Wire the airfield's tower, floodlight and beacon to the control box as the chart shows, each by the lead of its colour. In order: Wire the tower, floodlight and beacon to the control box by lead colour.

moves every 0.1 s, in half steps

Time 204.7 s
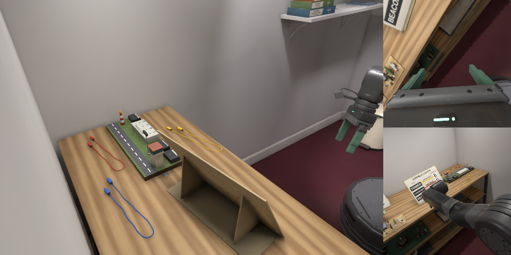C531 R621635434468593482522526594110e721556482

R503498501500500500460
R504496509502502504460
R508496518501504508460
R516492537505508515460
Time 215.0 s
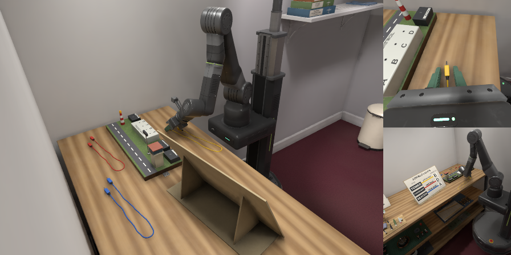C531 R462671531446570546565500576030e521547529

hold
hold
hold
hold
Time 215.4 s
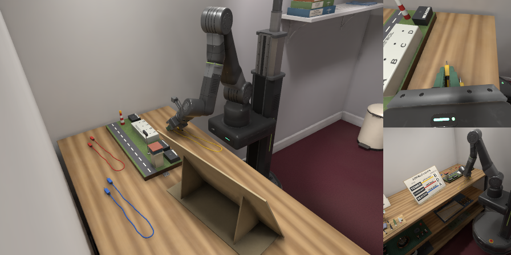C531 R463671531447571546565500576011e521547530

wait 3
R500492500
R498480501498502501500
R497468499485506505500
R493462494469510509500
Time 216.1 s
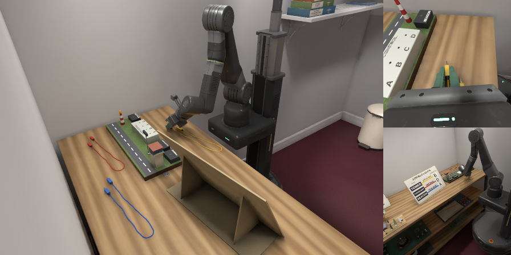C531 R462667531447572544567505574011e524544534

R487452490455516513500
R478446485446518512500
R472442481443520509500
R467442479444520507500
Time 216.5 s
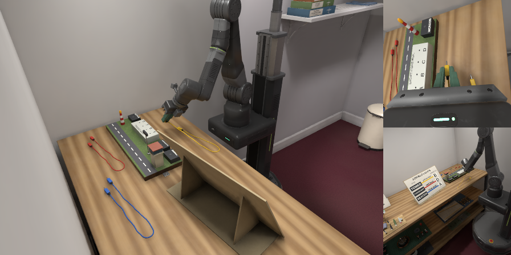C531 R458656528445580522574535557011e533537550

R465446476444520502500
R465450476444520501500
R465456476444520496500
R467464475445520493500
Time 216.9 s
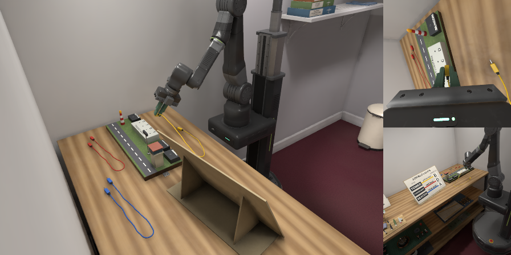C531 R450645523446584495581553526011e539535560

R469474474448522490500
R473482477451522487500
R475490478454522485500
R478496479457520482500
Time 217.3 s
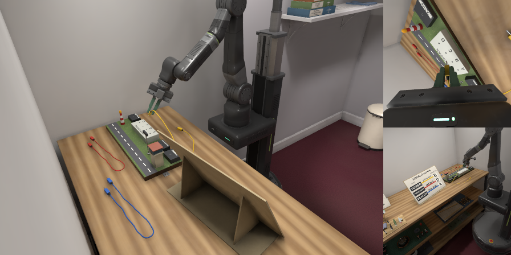C531 R444641517451582472587549492011e539535561

R482504479458520479500
R485508480458520474500
R488516481456520469500
R490520482455518467500
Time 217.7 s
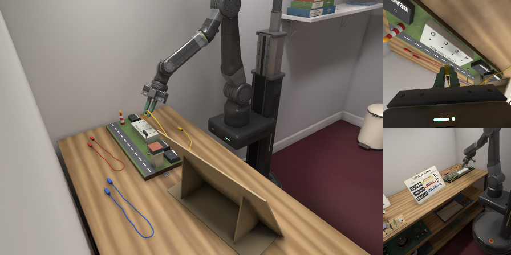C531 R440643513460579453590526466011e532536560

R494524487460514469500
R499524492467512475500
R500524496480508485500
R502522499
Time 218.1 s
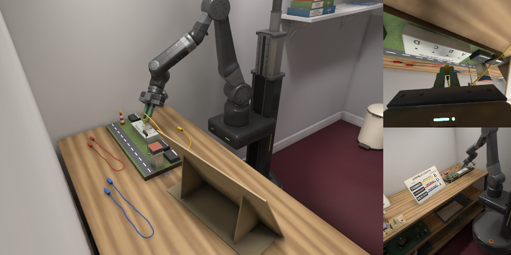C531 R439649511468572439589501455011e522538560

R503514501
hold
hold
hold
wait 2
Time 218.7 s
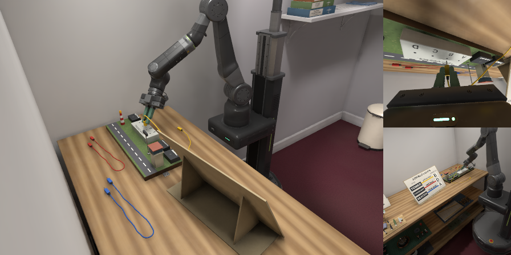C531 R439650511469572439589500455011e520539559

R504498500
hold
hold
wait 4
R500500500
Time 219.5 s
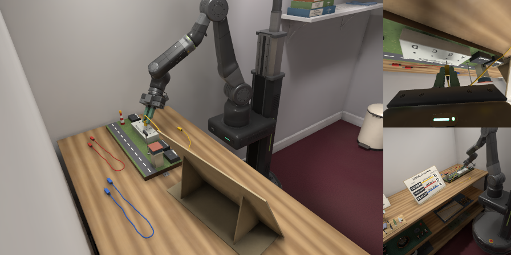C531 R439650511469572439589500455011e521539559

R499504498
R499506498
R502508499
R502508499
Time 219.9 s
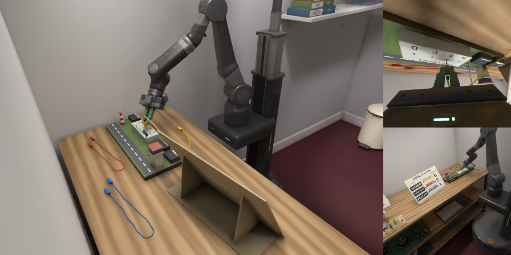C531 R439652511469572439589500455011e519539559

R502510499
R503510501
R503512501
R500512500
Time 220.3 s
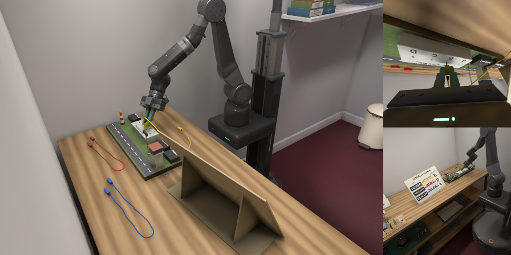C531 R439654511469572438589500455011e518540559

R500514500
R500512500500500500500
R500516500
R500518500
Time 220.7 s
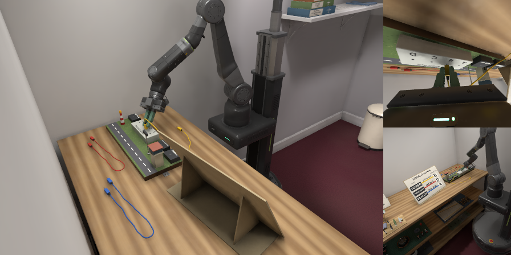C531 R439655511468571437589500455011e516540559

R500522500
R500518500
hold
hold
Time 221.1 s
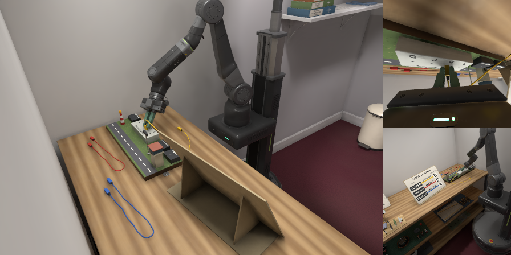C531 R439656511468571437589500455011e515541559

R500510500
R500506500504500498514
R500504500504500498500
hold
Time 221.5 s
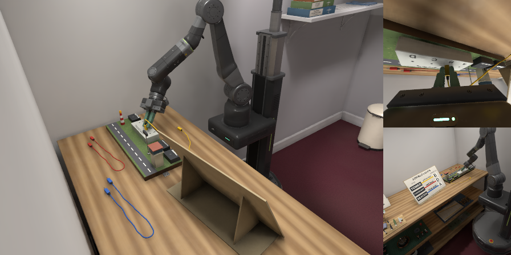C531 R439656511469571437589500455011e516541559

hold
hold
hold
R503498501
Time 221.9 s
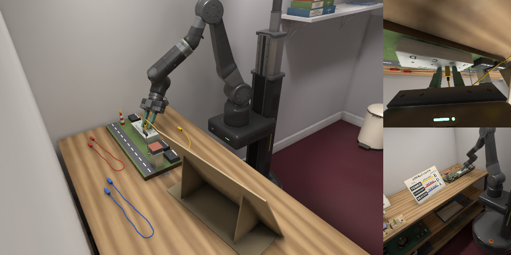C531 R439656511469572438589500455025e515541558

R505492507
R509482516
R516468528505498502500
R520460537511496506500
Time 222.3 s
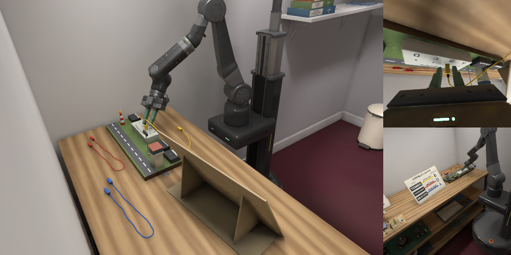C531 R440653514469573439589501455025e520539560

R524462540527492517500
R526468535542488526505
R529470527547486528500
R529474522546484526500
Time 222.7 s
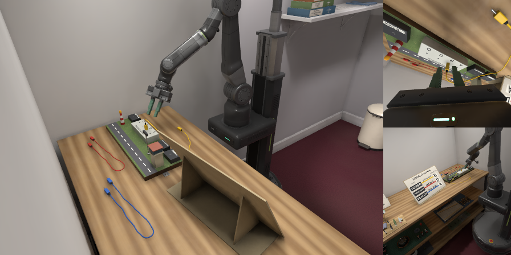C531 R446645522461581456591525466025e536535563

R529480516543482523500
R529486511541482519500
R532492508539484516500
R535496506543482514500
